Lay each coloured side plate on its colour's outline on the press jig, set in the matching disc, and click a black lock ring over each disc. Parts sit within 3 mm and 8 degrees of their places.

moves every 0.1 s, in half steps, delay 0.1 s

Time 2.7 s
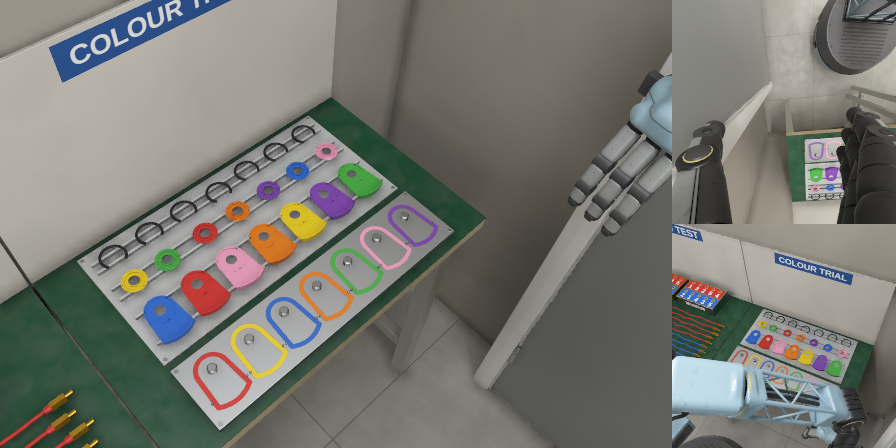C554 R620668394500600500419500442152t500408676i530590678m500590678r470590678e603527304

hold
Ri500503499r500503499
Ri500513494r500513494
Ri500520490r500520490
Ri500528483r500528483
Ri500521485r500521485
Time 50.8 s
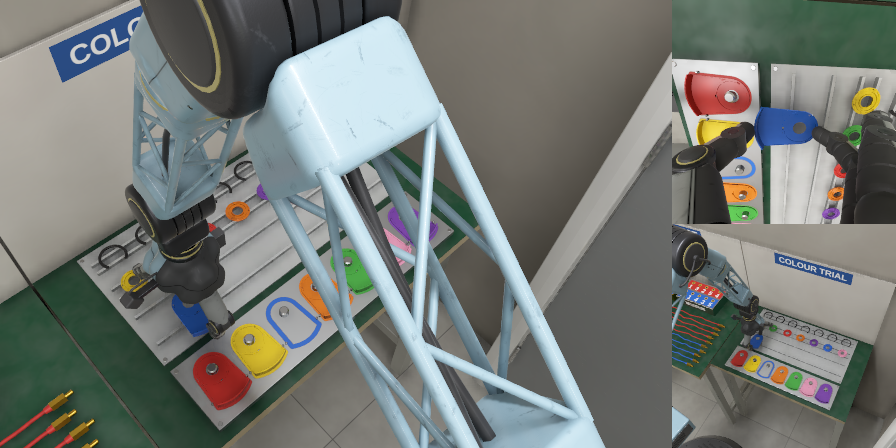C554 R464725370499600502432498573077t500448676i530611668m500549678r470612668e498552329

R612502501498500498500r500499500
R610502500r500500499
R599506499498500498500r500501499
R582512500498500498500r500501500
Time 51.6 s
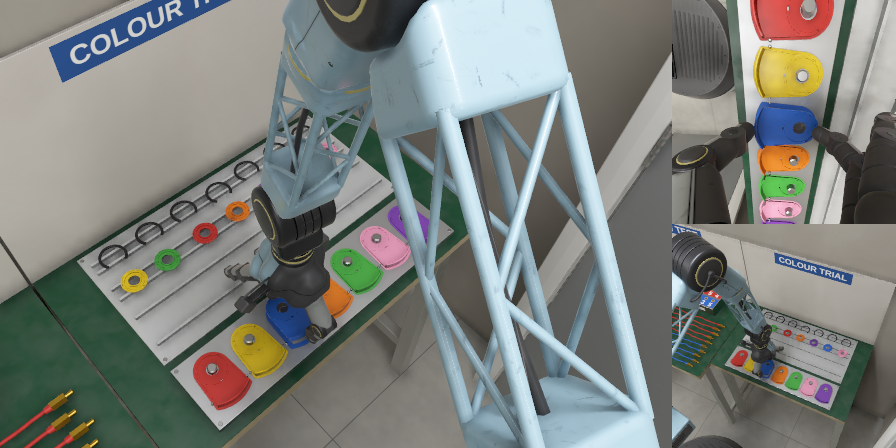C554 R499728370500600500431500573077t500448676i530618663m500549678r470614666e518549337

hold
Rr500497502
hold
hold
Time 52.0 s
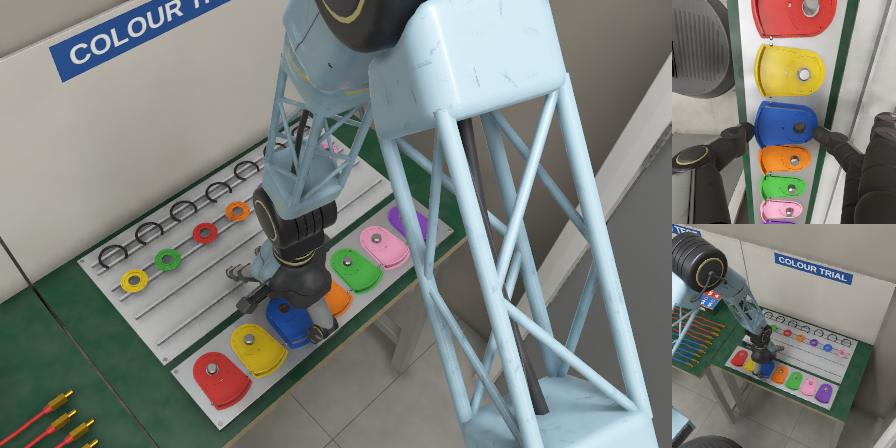C554 R500728370500600500431500573077t500448676i530618663m500549678r470617663e518549338

R500506500
R500512500
R500516500
R500518500
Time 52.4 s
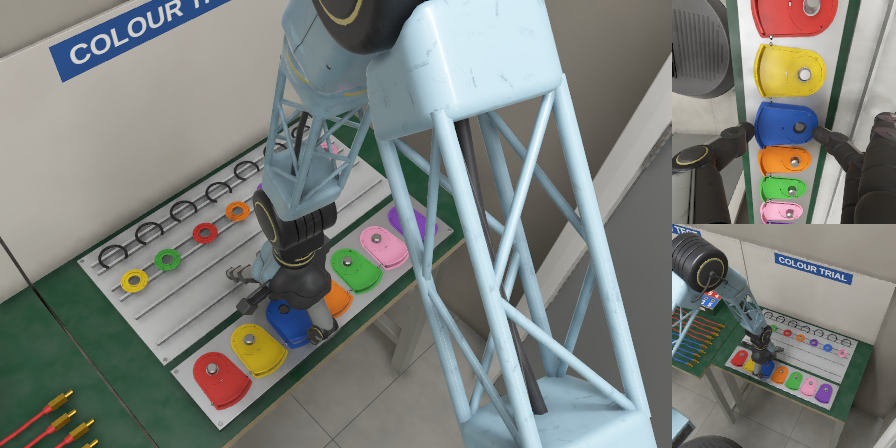C554 R500729370500600500431500573077t500448676i530618663m500549678r470613666e518550338

R500516500
R500510500
R500504500
hold
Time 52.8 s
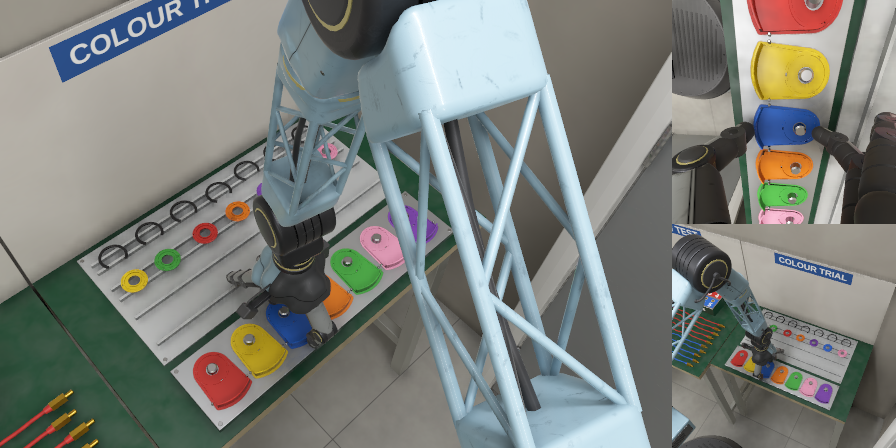C554 R500732370500600500431500573077t500448676i530618663m500549678r470613666e517552340

hold
Rt500503500m500496500
R500500500t500501500m500499500
R500498500t500499500m500501500
R500496500
R500490500t500498500m500501500
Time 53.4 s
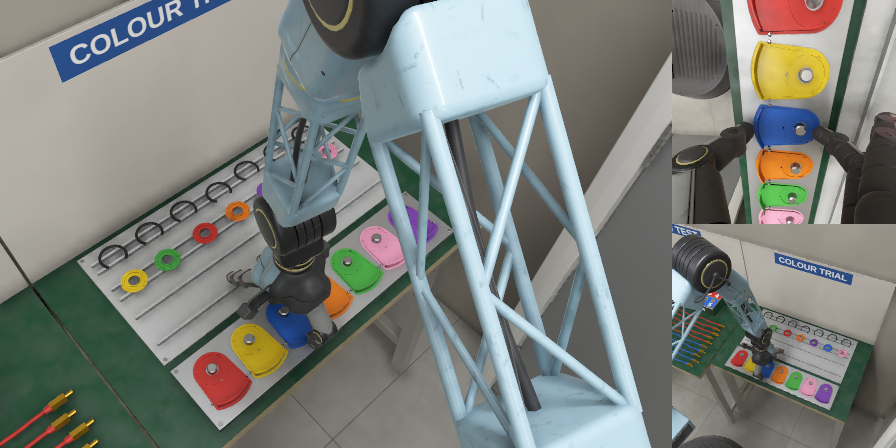C554 R500732370500600500431500573078t500448676i530618663m500550678r470613666e517552340

R500482500m500502500
R496470500500498500500t500496500i500503498m500504500r500505497
R492462501500494500500t500494500i500505496m500506500r500508494
R477470506500486500500i500506495r500508493
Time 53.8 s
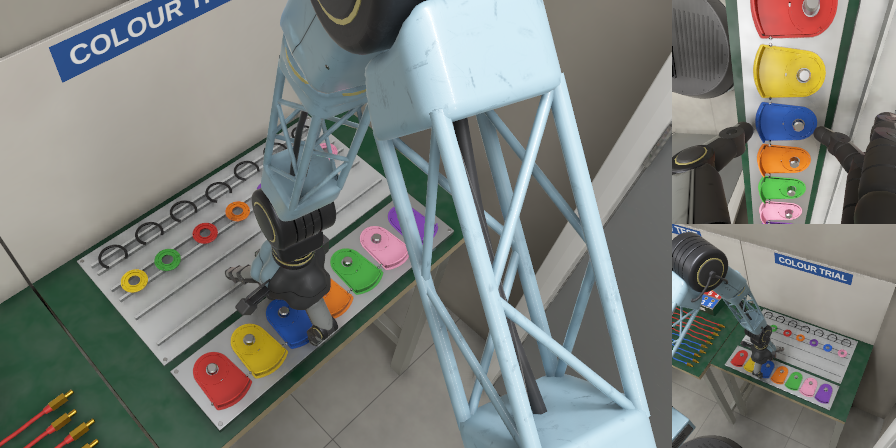C554 R499727370500600500431500572083t500445676i530618663m500552678r470617664e518549338

R465486509500476500500t500503500i500506495m500497500r500506494
R451498513500468500500t500508500m500492500
R444500515500464500500t500512496m500489496
R442500515500462502500t500512491m500489490
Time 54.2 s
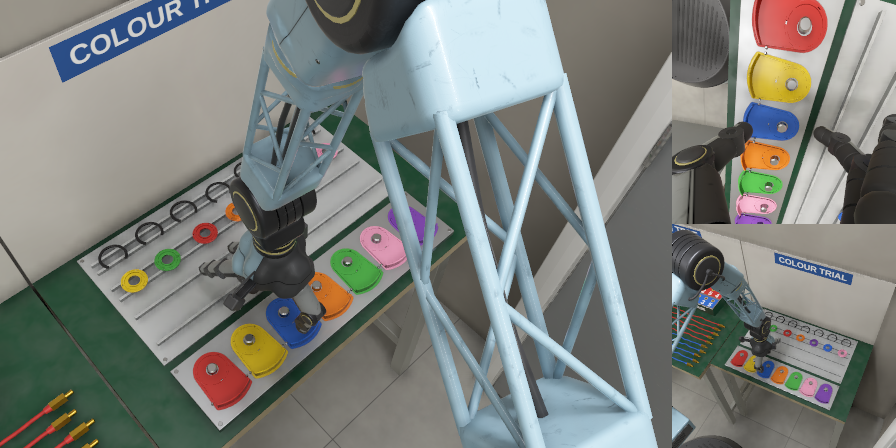C554 R492725372500600500419500559079t500447676i530624658m500550678r470619662e517548336

R440500514500460502500t500512487m500489486
R442500515500460500500t500511485m500490486
R440500514500462500500t500507495i500499501m500499501r500505495e495518514
R442500515500462502500t500499502i500497503m500501503r500503498e498518516
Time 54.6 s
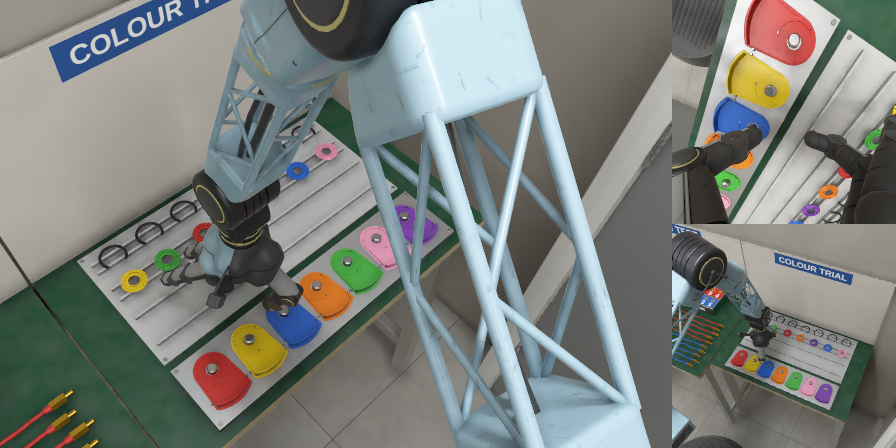C554 R480725375500600500406500534049t500462662i530625657m500535662r470619662e514551338

R444500517500462502500t500495504i500500499m500498497r500506495e496520516
R442500515500462502500t500498497i500501499m500497493e493520513
R441500512500462500500t500502494m500498494e493522515
R442500515502462502500t500502497i500500501m500500501r500501499
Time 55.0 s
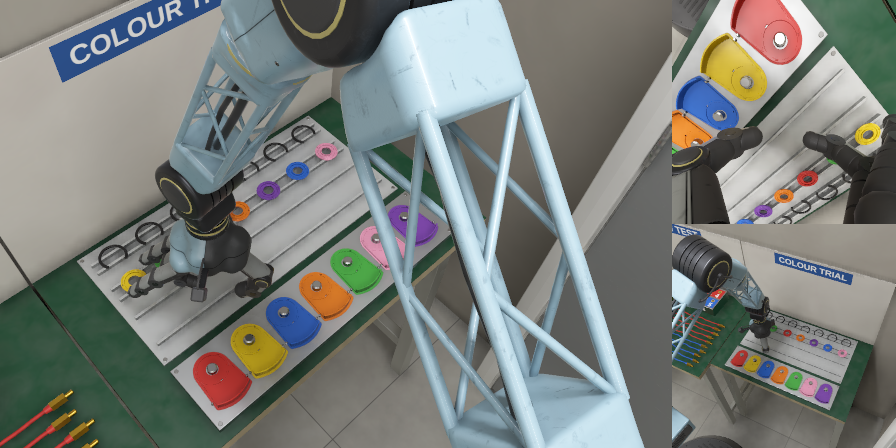C554 R468725378499600499400499508049t500461662i530624657m500534661r470624658e513555341

R442500517502462502500t500503498i500495505m500499500r500498502
R442500515500462502500t500501499i500499500r500501499
R442500515500460500500t500499502i500501499m500500499r500501499
R442498515500460502500t500500501i500499501m500497498r500498501
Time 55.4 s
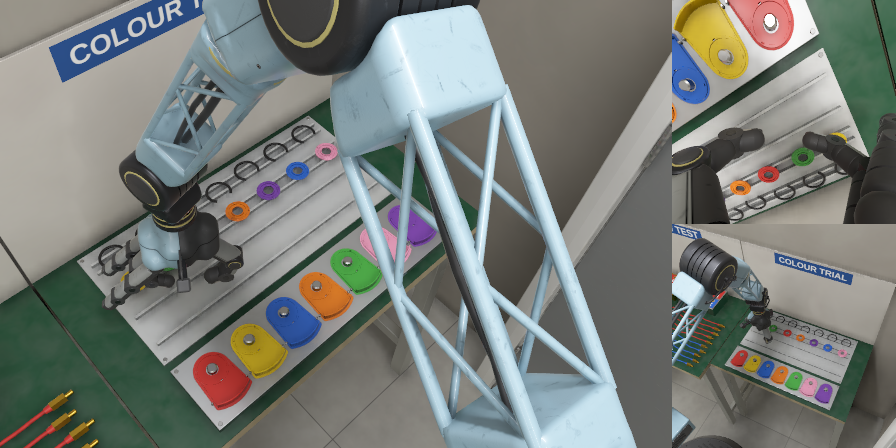C554 R456725381499600499402499480045t500464658i530622660m500533661r470624658e512560344

R442500515500462502500t500501499i500502498m500500499r500501498
R442502515502462502500r500504497
R440506514502462500500t500501499r500503497
R442514515500462500500r500505496
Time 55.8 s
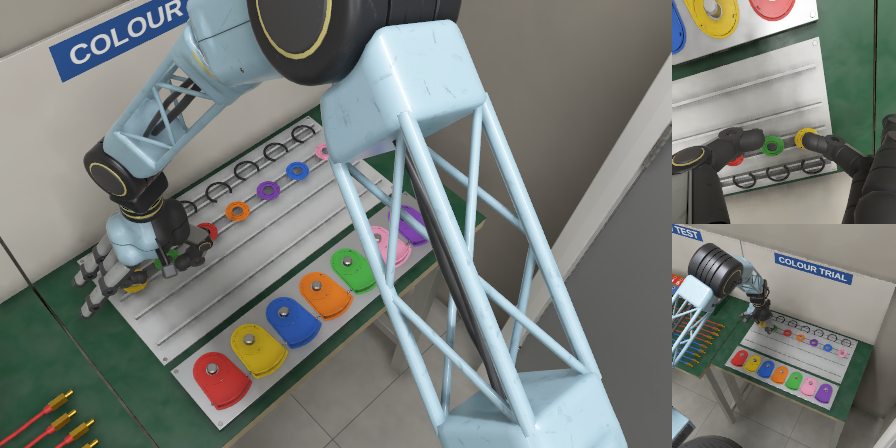C554 R444725385499600499411498454044t500465658i530623658m500532660r470622659e510566347

R444526515500464502500r500502498
R454538514500470502500
R463540509502476502500
R478530504502486500500
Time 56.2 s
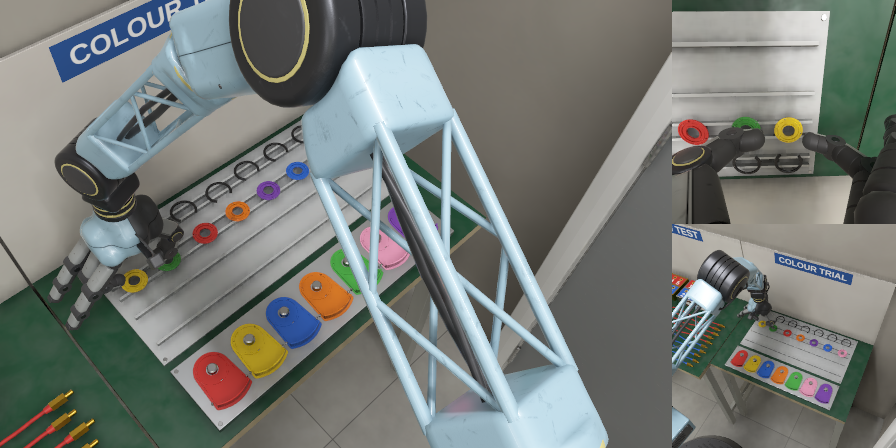C554 R434731387499600498425498434045t500465658i530624657m500533660r470624657e506576352

R490516501
R498504500500498502500
hold
R502500500500500500500
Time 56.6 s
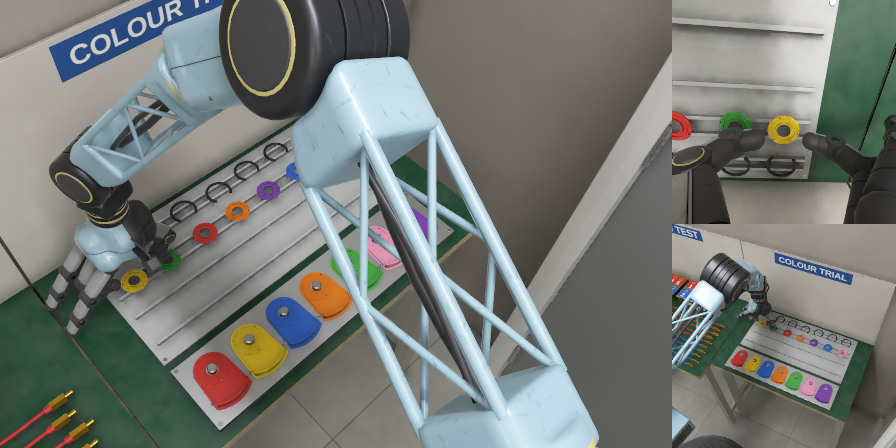C554 R432734388499600498428498431045t500465658i530624657m500533660r470625657e504580353

hold
hold
R500504500
R498508500
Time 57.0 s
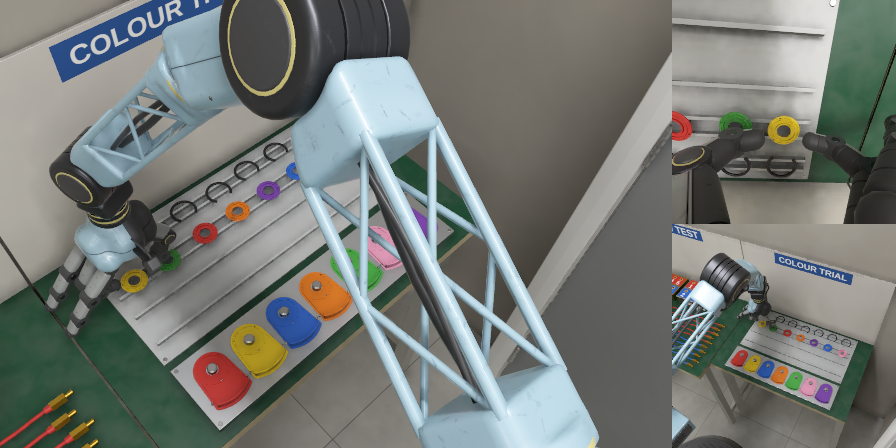C554 R432734388499600498428498431045t500465658i530624657m500533660r470625657e504580353

R498512498
R498514498m500499501
R500512500t500503500m500496501
R500508500t500507500m500495500
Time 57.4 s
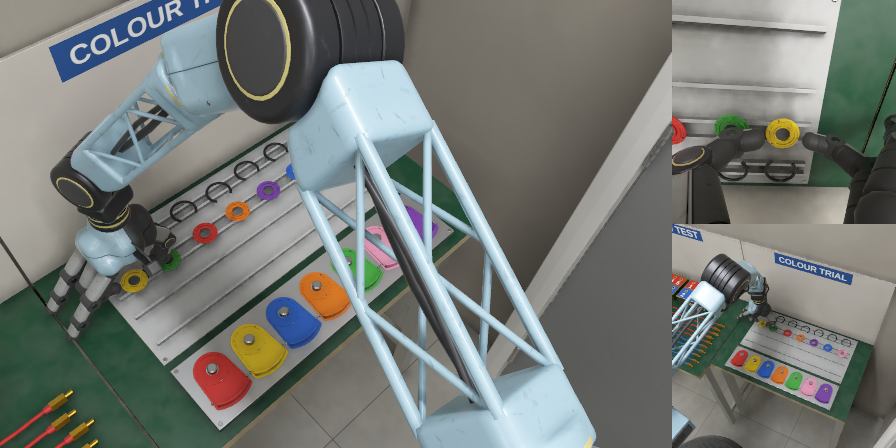C554 R431736387499600498428498431044t500465658i530624657m500532660r470625657e503582353

Rm500495500
Rt500505500m500495500
Rt500504500m500495500
Rt500500499i500499501m500497498r500499501
Rt500501498i500495504m500495497r500493506
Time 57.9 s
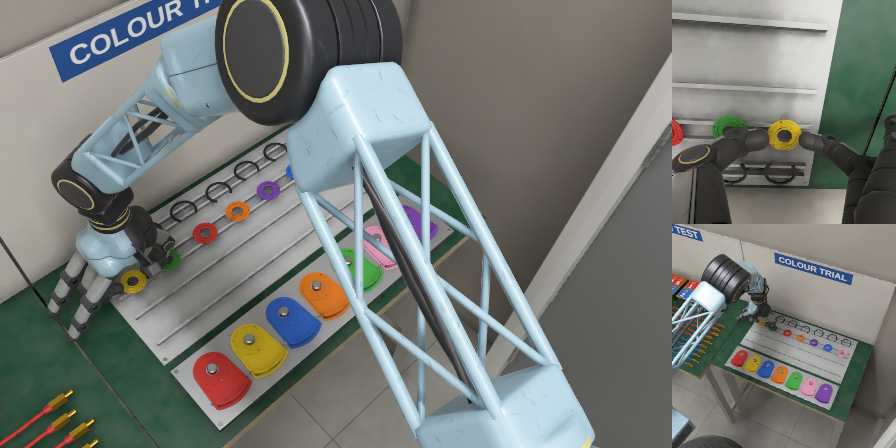C554 R431737387499600498428498431035t500470659i530624657m500528661r470625657e502583353

R500496500t500500498i500494505m500496497
R500486500t500501499i500494505m500498499r500492506
R504472498i500495504r500494505
R508460497t500501500i500495504m500499500
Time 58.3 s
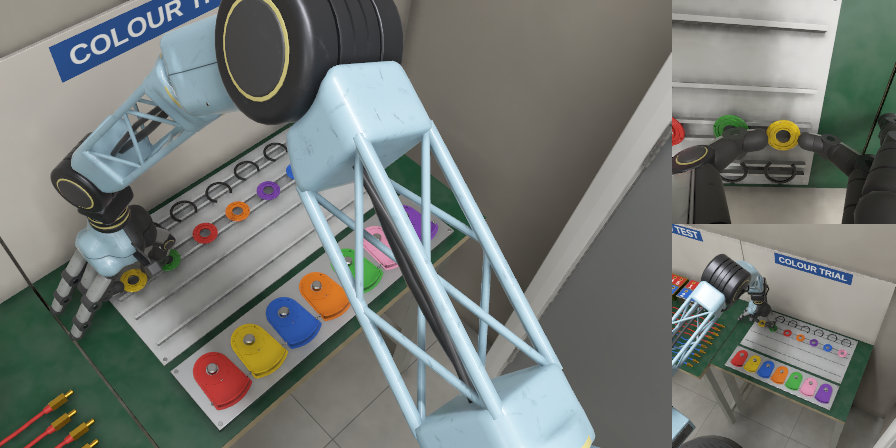C554 R431736387499600498428498431035t500469658i530619661m500527660r470618663e503582353

R523462488r500499501
R544474476i500499501r500501499
R566490466t500502500i500501499r500502498
R582498460i500502499
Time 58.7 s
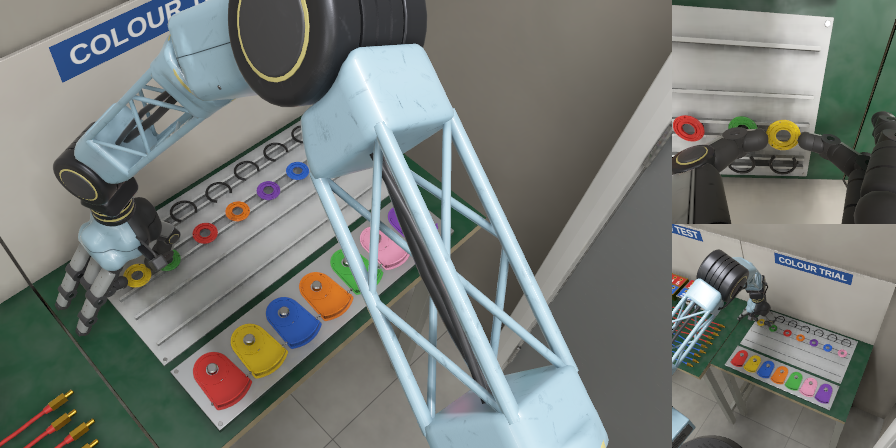C554 R436729385499600499428498431035t500469658i530615665m500527660r470615665e507574351

R591500454i500502499
R593500453498500502500t500501499i500502499r500502499
R591498452
R593500455i500501499r500501499
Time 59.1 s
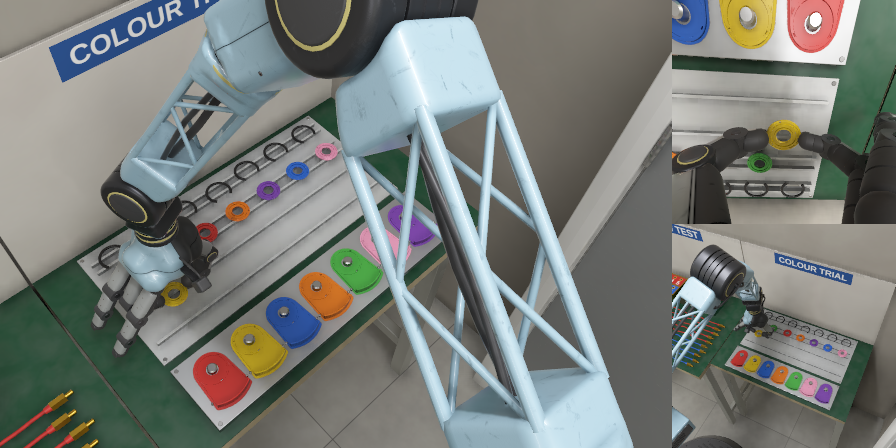C554 R453729376498600499428498431035t500469658i530618663m500528660r470617663e514564349

R591502454i500502499r500502498
R589504454i500501499
R580508459i500501499r500500499
R568516466i500502498r500499501
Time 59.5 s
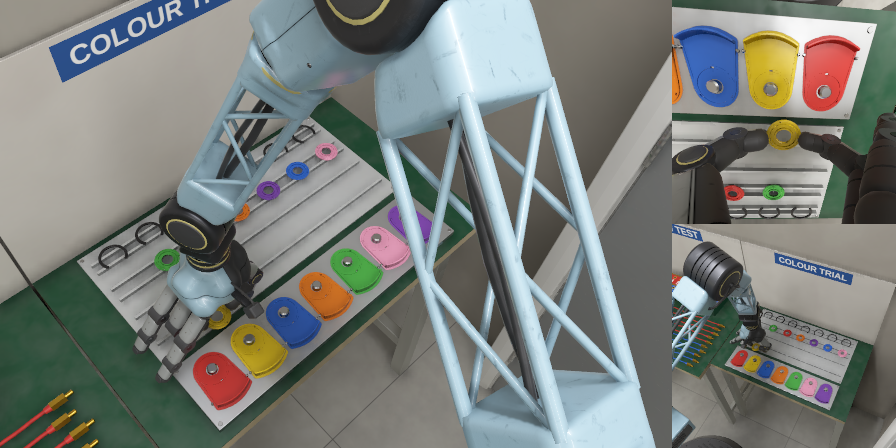C554 R472729367497600498428497431035t500469658i530620662m500528660r470619661e521557345

R544518476
R523514488
R508508497
hold
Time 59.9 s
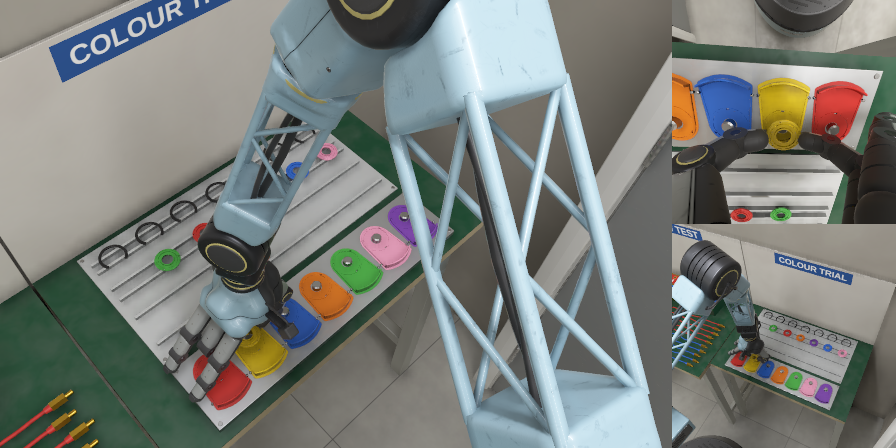C554 R482732362497600498428497431035t500469658i530617663m500528660r470619662e522555345

hold
hold
R500504498
R500508500
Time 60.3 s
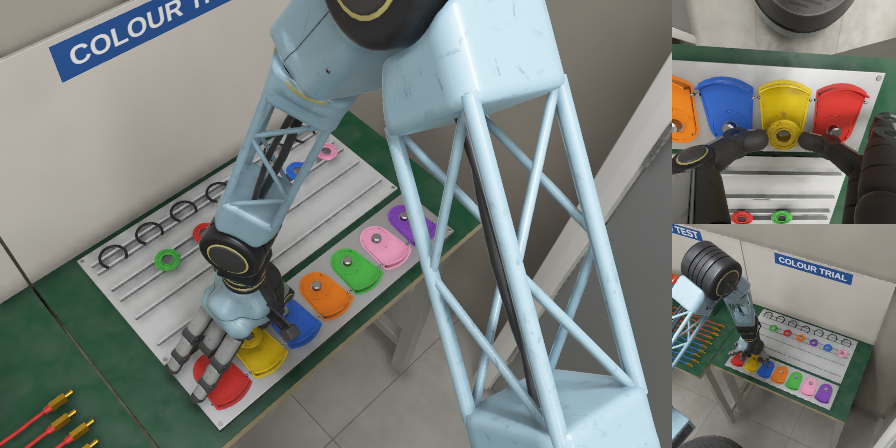C554 R482733362498600498428497431035t500469658i530617663m500528660r470619662e521555345

R500514500
R500514500
R500512498
R500508500
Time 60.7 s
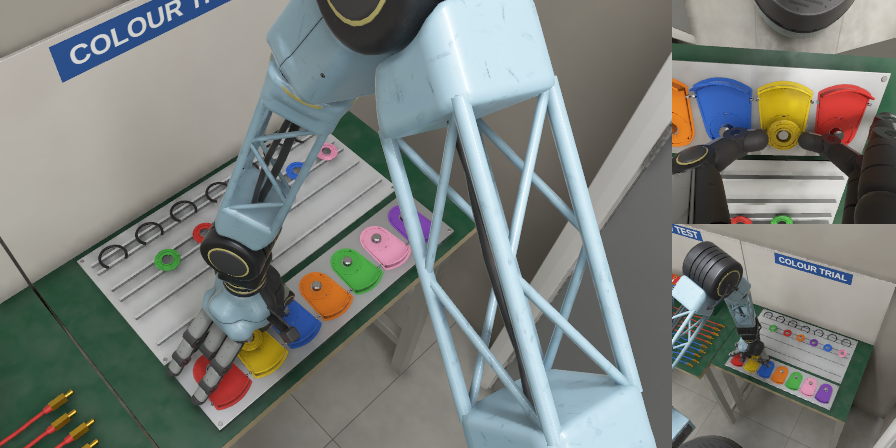C554 R482735362498600498428497431035t500469658i530617663m500528660r470619662e520557346

hold
hold
hold
Ri500503498
Rt500501500i500501499m500499500
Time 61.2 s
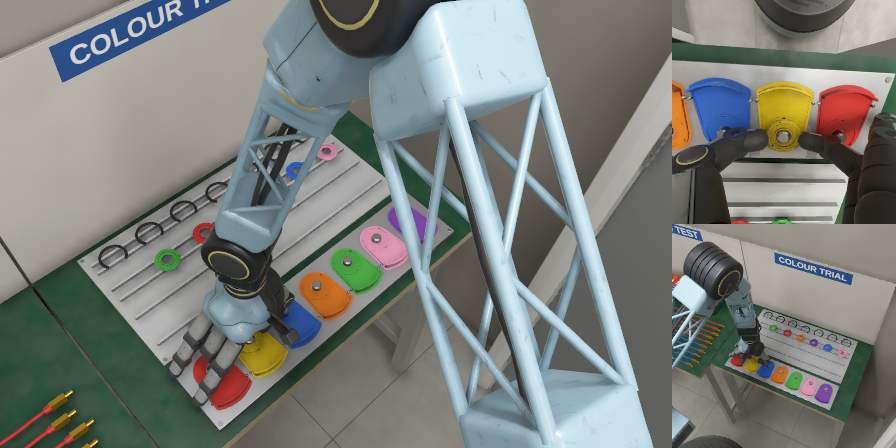C554 R482736362498600498428497431035t500469658i530617663m500528660r470619662e519558346

Rt500499500i500499500m500501500
Ri500499501
Rt500498500m500502500
Rt500496500i500503498m500505500r500503498
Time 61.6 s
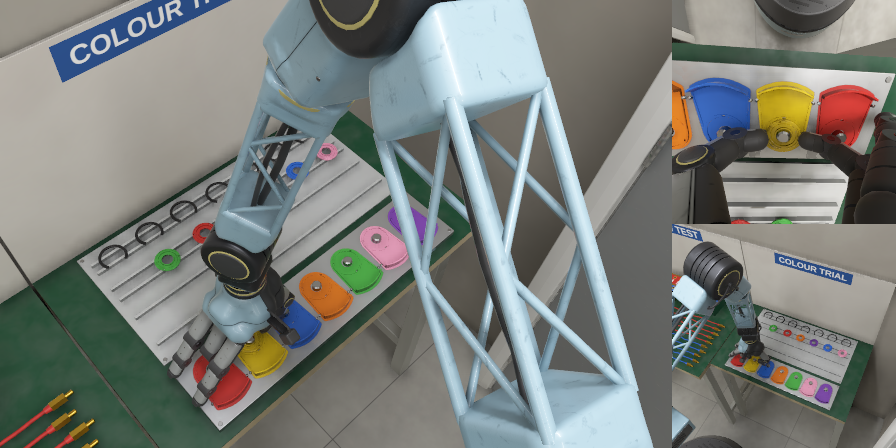C554 R482736362498600498428497431036t500469658i530617663m500528660r470619662e519558346

Ri500504496r500504496
Ri500505496r500504496
Ri500505496r500504496
Rr500505496
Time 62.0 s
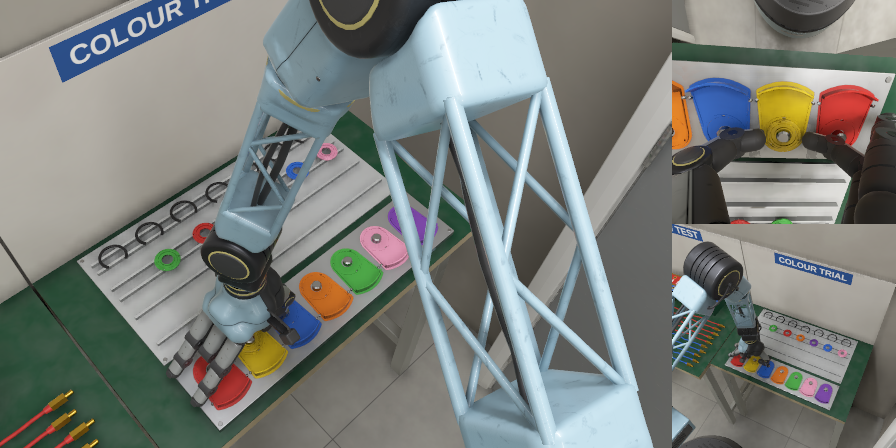C554 R482736362498600498428497431044t500466658i530619662m500533660r470619662e519558346

R500498500
R500490500r500505496
R498482500i500501499
R496470504
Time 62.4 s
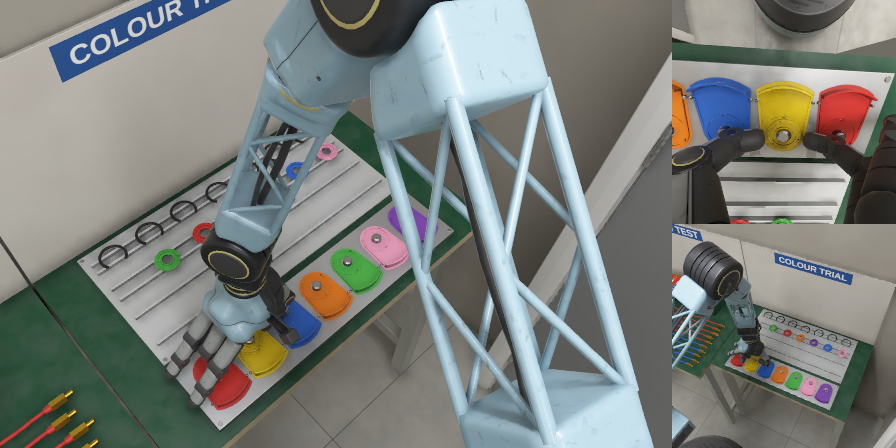C554 R482736362498600498428497431045t500465658i530624658m500533660r470624658e520557346

R487464511
R469470531r500502498
R449486549
R429498568
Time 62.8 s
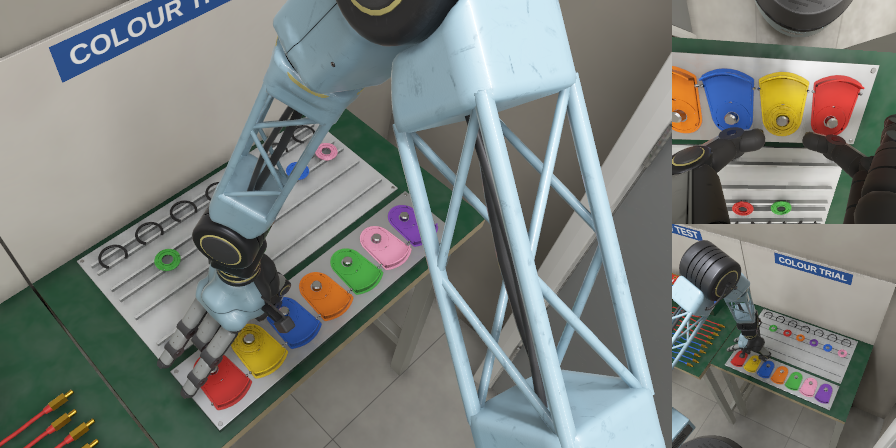C554 R479729364498600498428497431045t500465658i530625657m500533660r470623659e523554345

R420500577
R416500582
R416500582502500500500r500503497
R416504580
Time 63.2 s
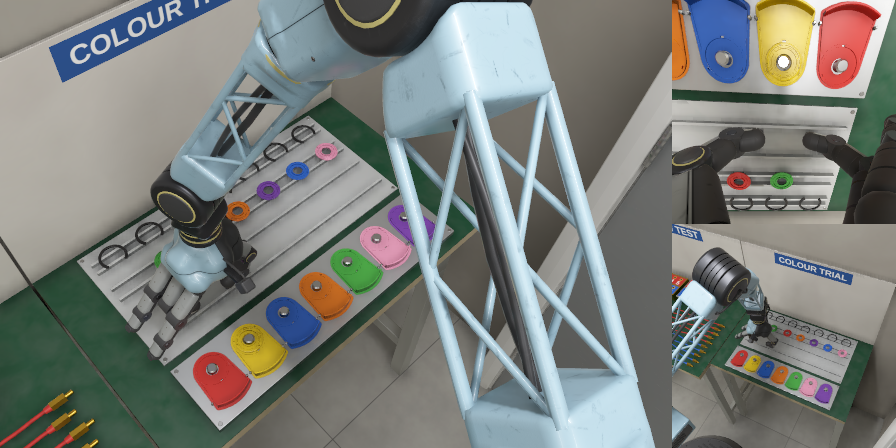C554 R464729379498600497428497431045t500465658i530625657m500533660r470623659e522563351

R418508577
R432518564502500500500
R449524549
R469522529
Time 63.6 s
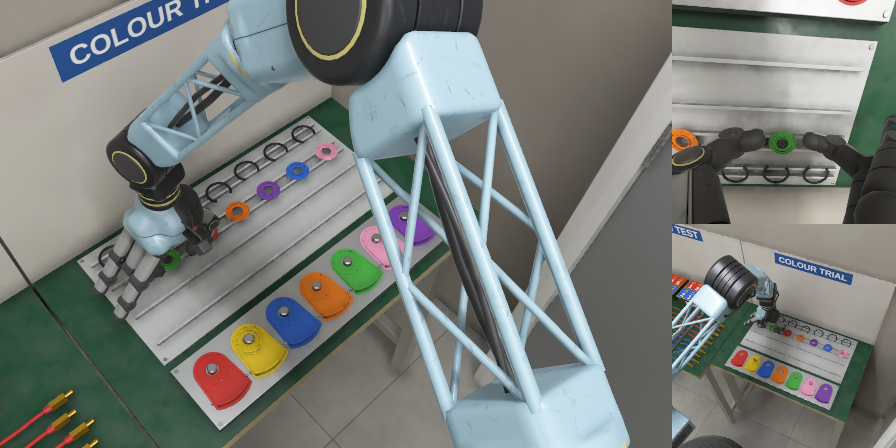C554 R448731394499600498428497431045t500465658i530625657m500533660r470622659e516575356

R485514513
hold
hold
R502500500
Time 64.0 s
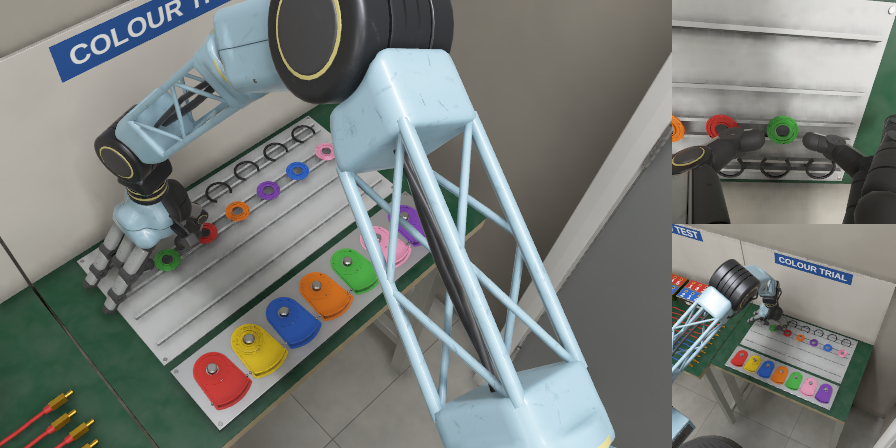C554 R444734398499600498428498431045t500465658i530625657m500533660r470622659e513581357

hold
hold
R500502500
R500506502
R500512502
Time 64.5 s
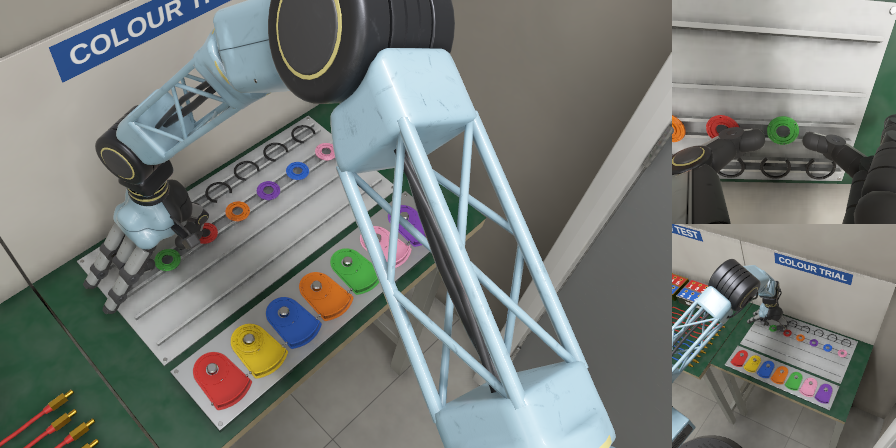C554 R444734398498600499428498431045t500465658i530625657m500533660r470622659e513581357

R500514502t500503500m500498500r500502498
R500512500t500507500m500495500
R500506500m500495500
Rm500495500
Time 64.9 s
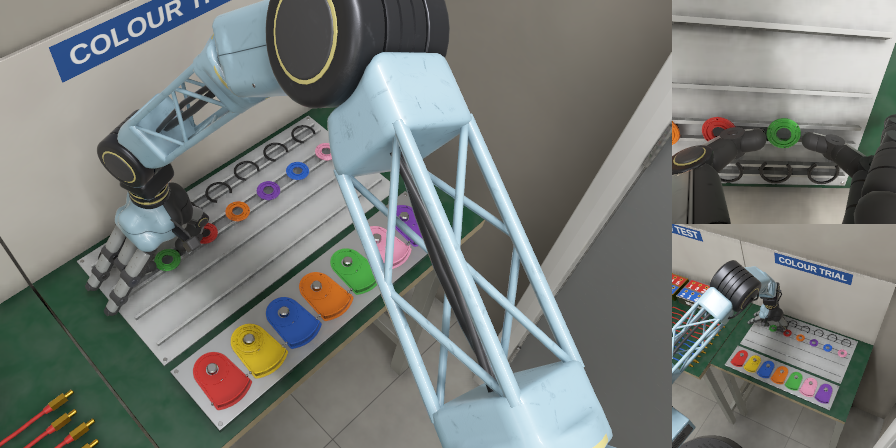C554 R444737399498600499428498431041t500467658i530625657m500531660r470622660e512583358

R502500500t500500501m500498500
Rt500499499i500498502m500497498r500502498
Rt500500499i500494505m500496498r500499501
R500500500t500502498i500493506m500495498r500496503
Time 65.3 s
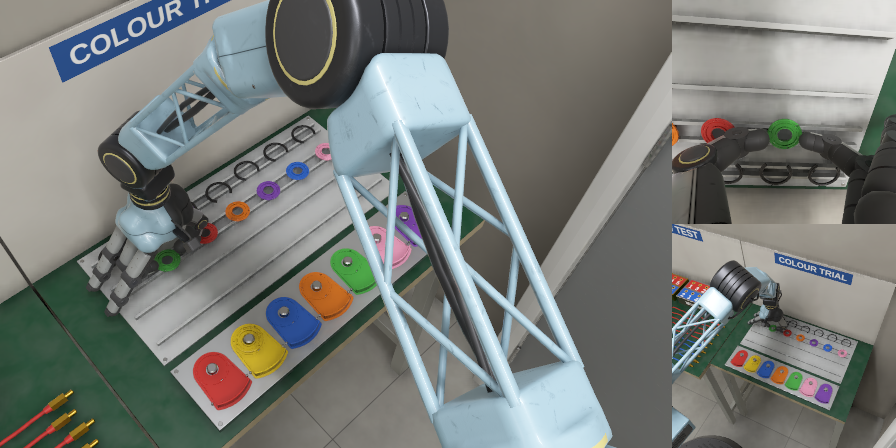C554 R444737399498600499428498431035t500470658i530625657m500528660r470621660e512583358

R500496500t500502499i500493505m500497499r500496503
R500486500i500494505
R502472498i500495504m500498500r500497502
R508460499t500501500
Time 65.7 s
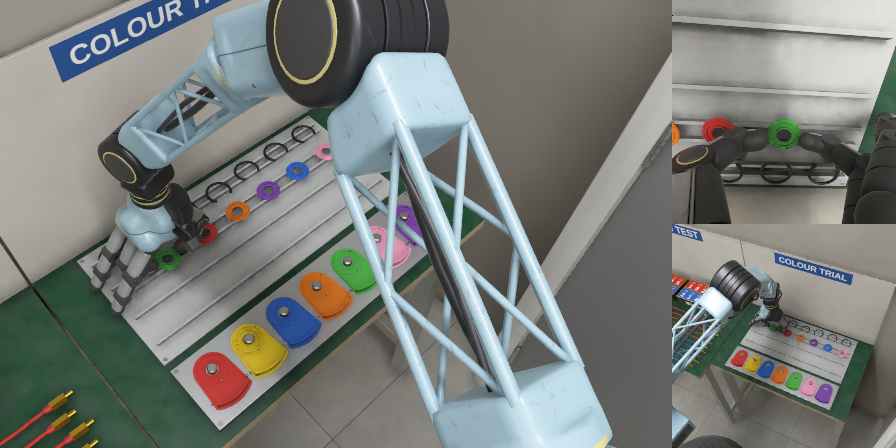C554 R444736399498600499428498431035t500469658i530616664m500528660r470616664e512582358

R526462500i500501499
R552474503r500501499e542472502
R576490501m500499499e554474505
R592498503r500502498e562474506
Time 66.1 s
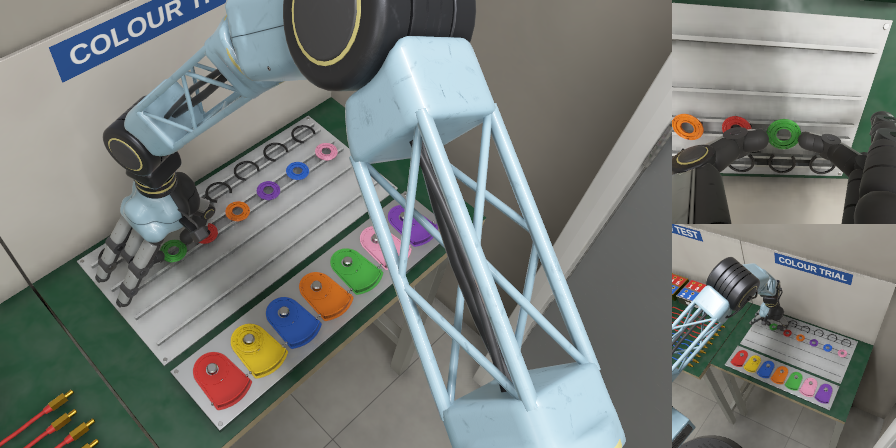C554 R449729399498600499428498431035t500469658i530615665m500528660r470614665e517576356

R600500502i500502499r500502498
R602500500
R604500502i500501499m500499500r500502499
R604500502498500500500i500503498
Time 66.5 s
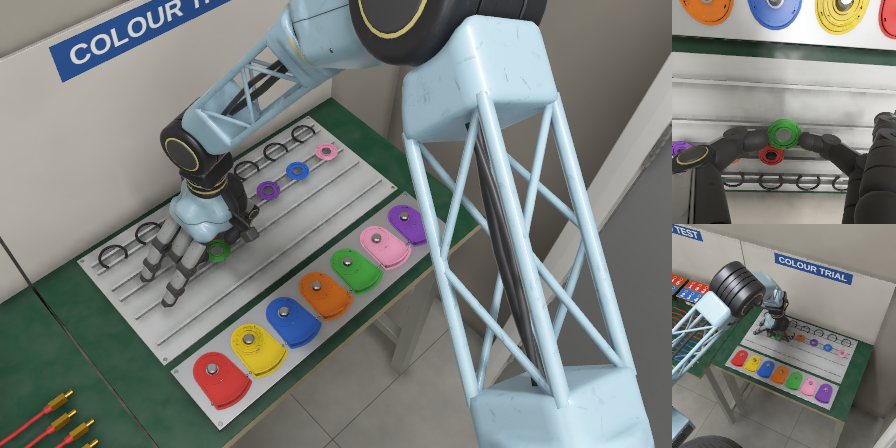C554 R469729399498600499428498431035t500469658i530618663m500528660r470616663e530570357

R604500502
R602500502i500501499
R602500502
R602500502
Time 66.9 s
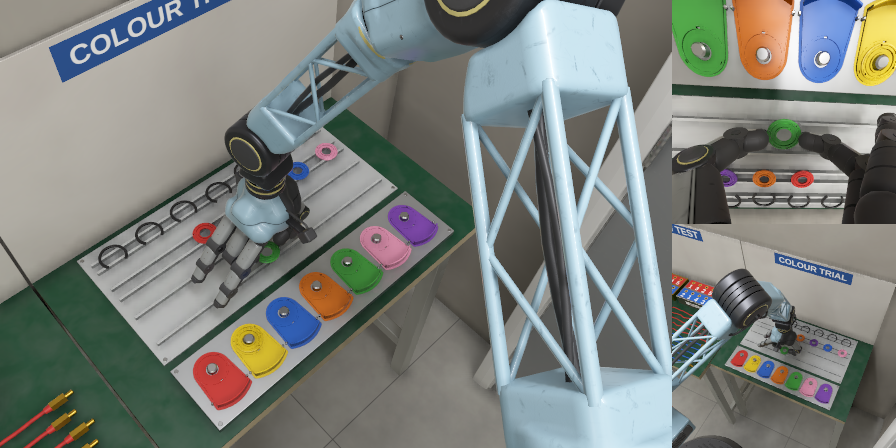C554 R490729399498600498428497431035t500469658i530620662m500528660r470618663e543566357

R604500502r500501499
R602504502
R592508501
R574516501
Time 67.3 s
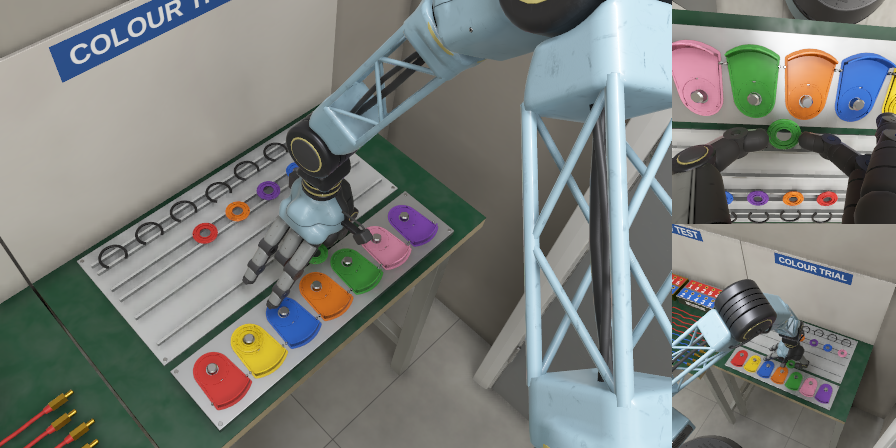C554 R510729400498600498428497431035t500469658i530619662m500528660r470618662e556563356

R550518501
R524514502
R508508501
R502504500500500500500
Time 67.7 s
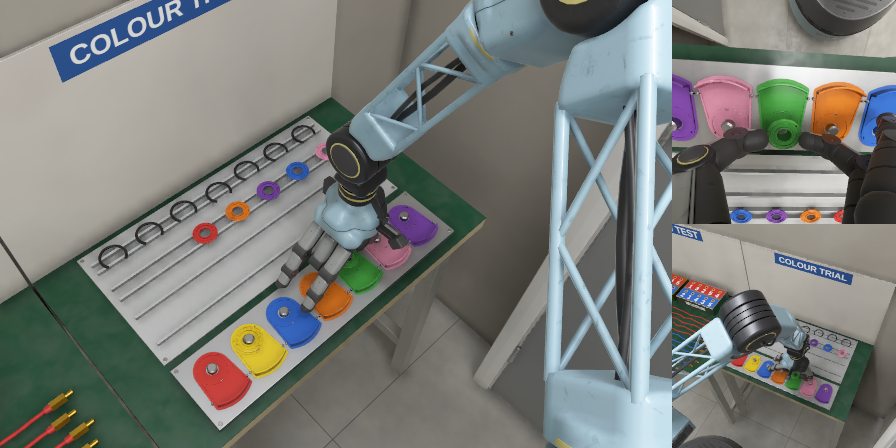C554 R522732400498600498428497431035t500469658i530619662m500528660r470619662e563564357

hold
hold
hold
R498502500
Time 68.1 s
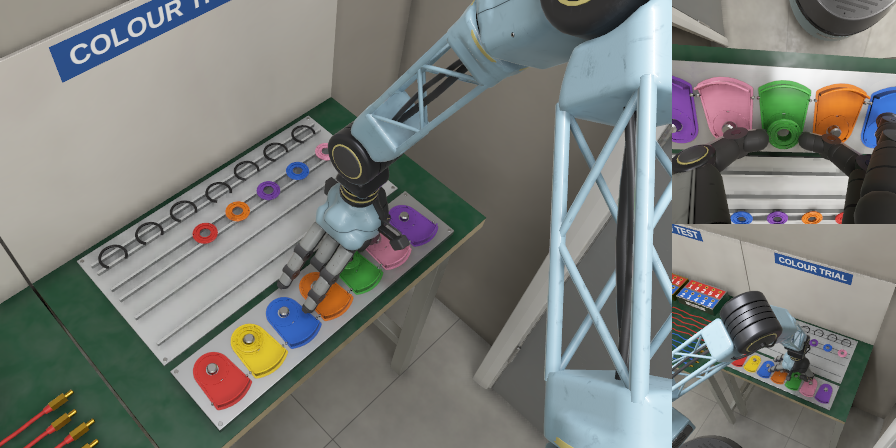C554 R522733400498600498428497431035t500469658i530619662m500528660r470619662e563564357

R500508502
R500512502
R500516500
R500512500
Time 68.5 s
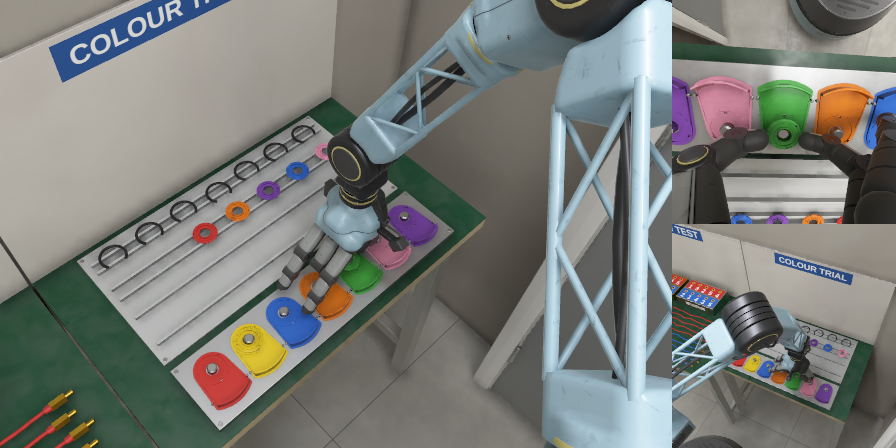C554 R522735400498600498428497431035t500469658i530619662m500528660r470619662e563565358

R500508500
hold
hold
hold
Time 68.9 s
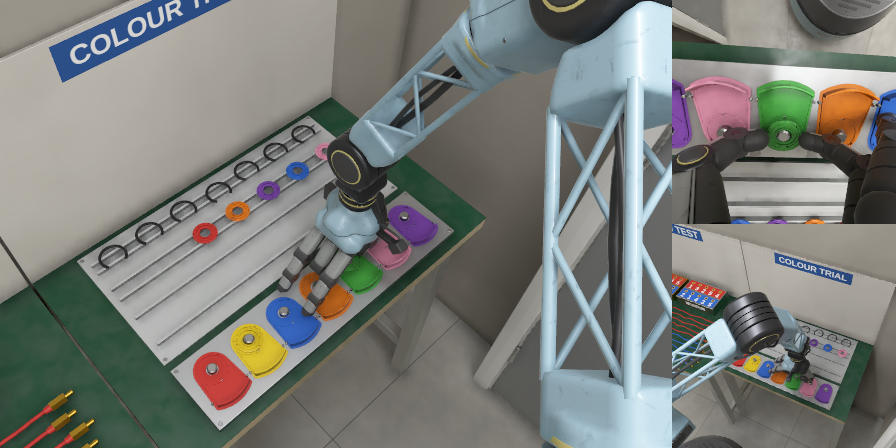C554 R522736400498600498428497431035t500469658i530619662m500528660r470619662e563567359

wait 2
Rt500501500m500499500
Rt500499500m500501500
hold
Rt500498500m500502500
Rt500496500i500502498m500504500r500502498
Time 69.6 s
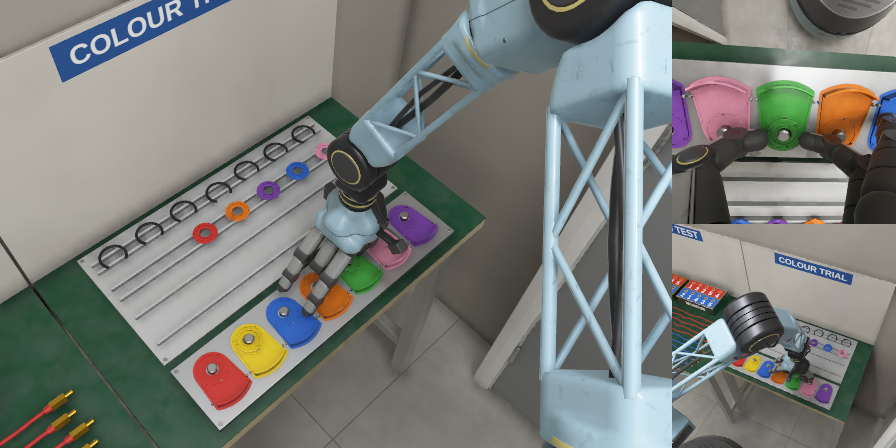C554 R522736400498600498428497431036t500469658i530619662m500529660r470619662e563567358

Rt500496500i500504497m500504500r500504497
Ri500505496r500505496
hold
Ri500501499
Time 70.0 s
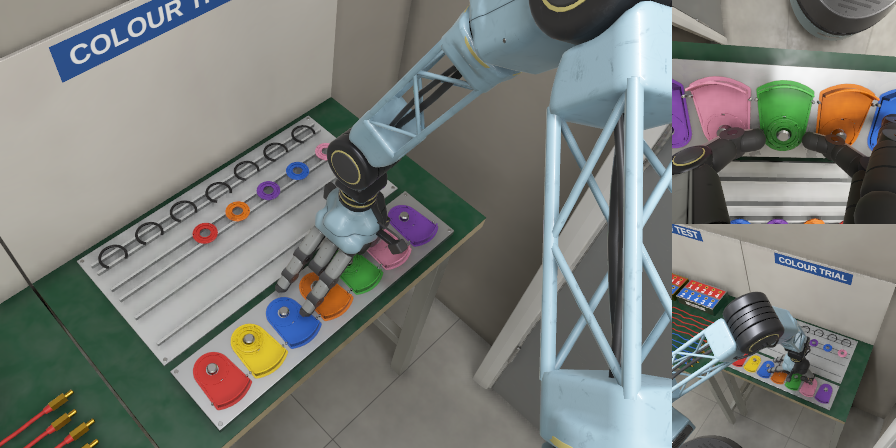C554 R522736400498600498428497431044t500465658i530623658m500533660r470624658e563567358

Ri500501499r500501499
Ri500502498
R500494500
R500486500
R496476500i500503497
R490466501
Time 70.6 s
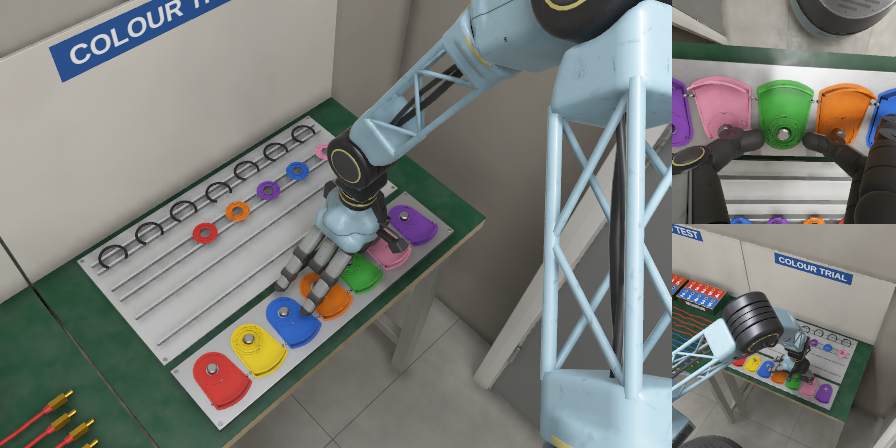C554 R522735400498600498428497431045t500465658i530622659m500533660r470624657e563566358

R471466505
R443478511
R414492518
R396500520
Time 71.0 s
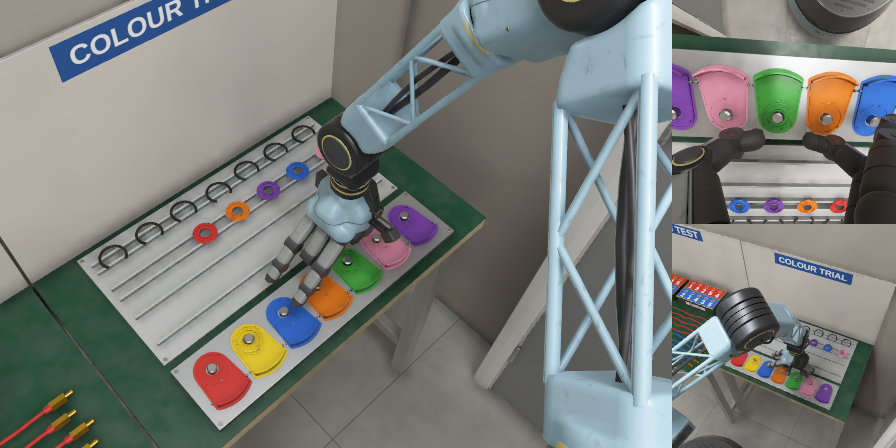C554 R516729401498600498428497431045t500465658i530622659m500533660r470624657e561563356

R387500523
R385500523
R383500523
R383500521
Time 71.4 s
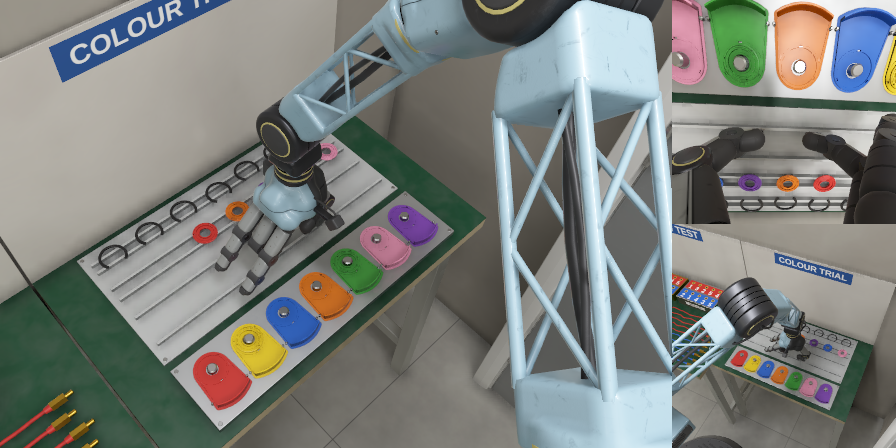C554 R494729406498600498428497431045t500465658i530622659m500533660r470624657e548568359

R385502521502500500500
R387506521
R398512520
R416522516502500500500
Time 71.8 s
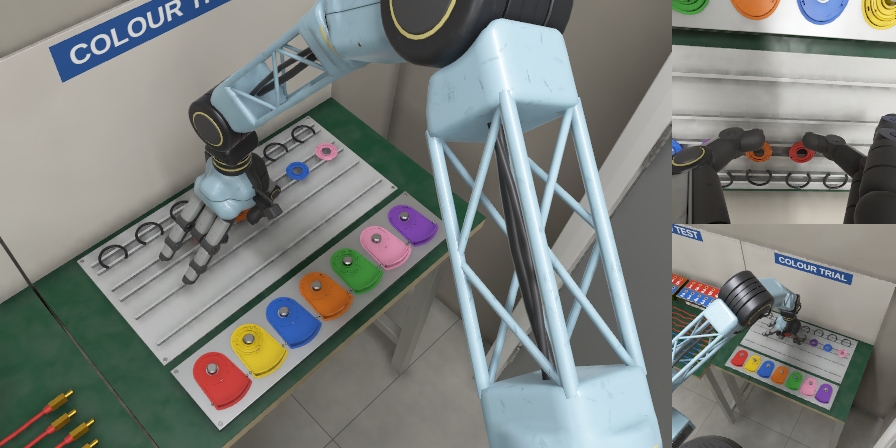C554 R471729410498600498428497431045t500465658i530622659m500533660r470624657e533576361

R445524511
R473518507
R492508503
hold
